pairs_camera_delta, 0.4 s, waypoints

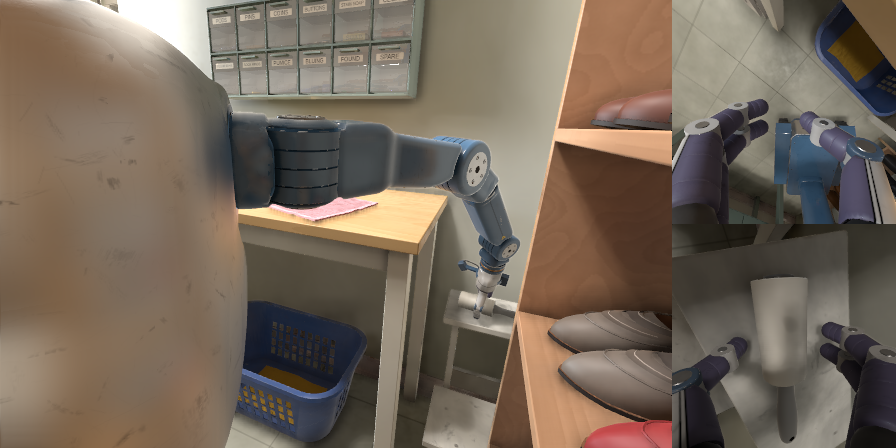R 422 229 948, 9 79 61, 55 -55 63, 73, tips 0 -46 144, 12 45 147, -12 45 146. L -611 -8 900, -2 96 29, 98 -4 21, 31, tips 0 25 146, 12 -23 147, -12 -23 147. Camera 1019, 2 -96 -29

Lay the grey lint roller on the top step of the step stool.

R: position x=-1 y=+1 z=-1 rotation rx=+0.1 ry=+0.0 rz=+0.0 grip=+13 thumb thumb_x=+0 thumb_y=-12 thumb_z=+1 index index_x=+0 index_y=+1 index_z=+0 middle middle_x=+0 middle_y=+1 middle_z=+0 | L: position x=+1 y=+0 z=+1 rotation rx=+0.0 ry=+0.0 rz=+0.1 grip=+1 thumb thumb_x=+0 thumb_y=+0 thumb_z=+0 index index_x=+0 index_y=+0 index_z=+0 middle middle_x=+0 middle_y=+0 middle_z=+0
